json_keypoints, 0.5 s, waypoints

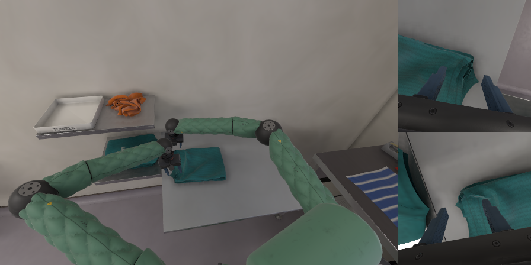R 863 288 97, 19 3 -98, 2 -100 -2, 60. L 666 292 91, -5 -18 -98, -2 98 -18, 63. Base. Camera 33 227 966, 73 -9 -67, -10 -99 2
{"right": {"points": [840.3, 285.0, 214.8, 862.4, 328.3, 98.0, 863.6, 247.9, 96.1]}, "left": {"points": [671.8, 313.0, 208.7, 665.1, 332.6, 83.4, 666.7, 251.1, 98.0]}, "base": [0.0, 0.0, 0.000]}

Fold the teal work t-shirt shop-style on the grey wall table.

{"right": {"points": [833.2, 308.0, 163.3, 869.5, 331.8, 43.5, 870.7, 247.1, 57.9]}, "left": {"points": [655.4, 310.8, 169.4, 660.9, 330.5, 43.9, 662.9, 247.8, 59.3]}, "base": [0.0, 0.1, 0.000]}
